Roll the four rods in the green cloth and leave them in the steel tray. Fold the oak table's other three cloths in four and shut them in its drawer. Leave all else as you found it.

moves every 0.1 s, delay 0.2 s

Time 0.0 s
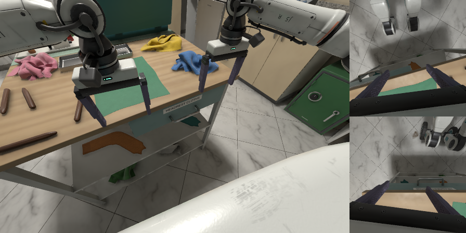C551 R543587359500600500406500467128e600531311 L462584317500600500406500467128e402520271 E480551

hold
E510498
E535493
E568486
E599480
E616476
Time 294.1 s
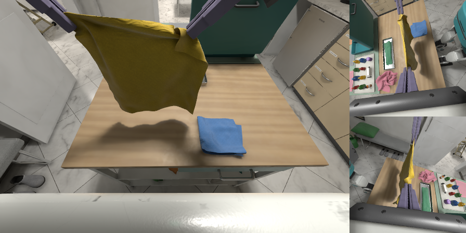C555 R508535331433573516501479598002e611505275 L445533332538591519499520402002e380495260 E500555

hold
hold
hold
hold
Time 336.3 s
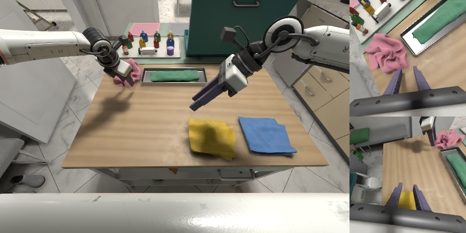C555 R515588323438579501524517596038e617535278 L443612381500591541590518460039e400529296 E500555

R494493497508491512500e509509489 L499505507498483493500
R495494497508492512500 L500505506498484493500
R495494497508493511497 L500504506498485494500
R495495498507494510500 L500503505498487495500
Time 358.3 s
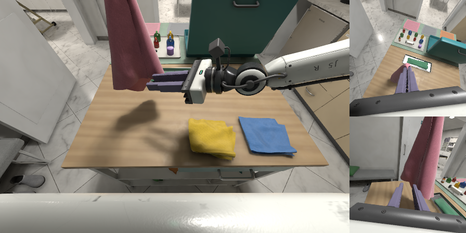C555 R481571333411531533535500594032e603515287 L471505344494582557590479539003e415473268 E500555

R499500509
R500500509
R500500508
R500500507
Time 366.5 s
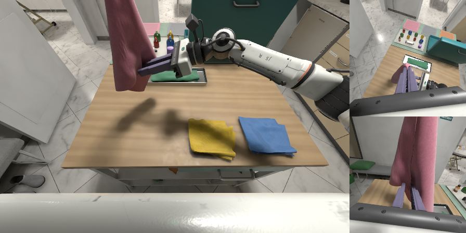C555 R471572348407536504505500600019e588555296 L471505344494582557590479539003e415473268 E500555

R500500500501495502500
R499500500500497502500
hold
hold
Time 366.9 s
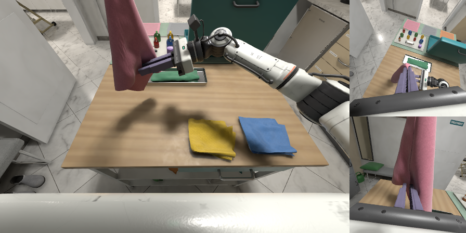C555 R470572348405531494494500600012e584558297 L471505344494582557590479539003e415473268 E500555

R500499500500500500503
hold
hold
hold
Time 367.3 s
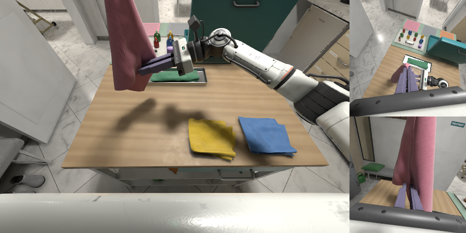C555 R470572349405531494494500600012e584558297 L471505344494582557590479539003e415473268 E500555

hold
R500500500500500500497
hold
hold
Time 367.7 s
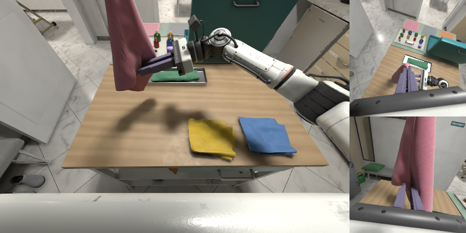C555 R470572348405531494494500600015e584558297 L471505344494582557590479539003e415473268 E500555

R500500500500500500509
hold
hold
hold
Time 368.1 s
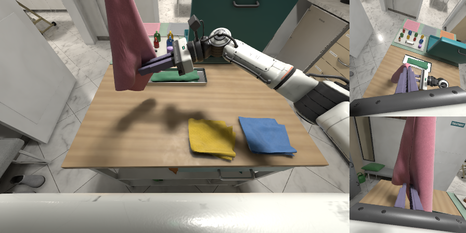C555 R470572349405531494494500600012e584558297 L471505344494582557590479539003e415473268 E500555

hold
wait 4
R499500499500499502500
R499500498499498505497
R498500498499497508500
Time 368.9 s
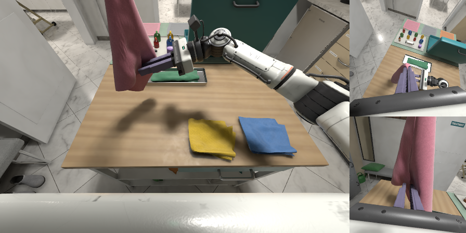C555 R470572348405530494493500600014e584559297 L471505344494582557590479539003e415473268 E500555

R498500498499497509500
R498500497499498509509
R497500497499500509500
R498500498499501507500
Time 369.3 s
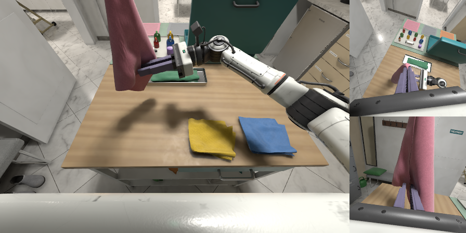C555 R469572347402519489489500599011e581565295 L471505344494582557590479539003e415473268 E500555

R499500498500501505500
R499500499500501503500
R500500500500501501497
hold
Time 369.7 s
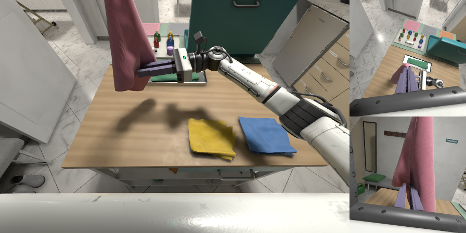C555 R468572346401509490490500600013e580570293 L471505344494582557590479539003e415473268 E500555

hold
hold
R500500500500500500503
hold
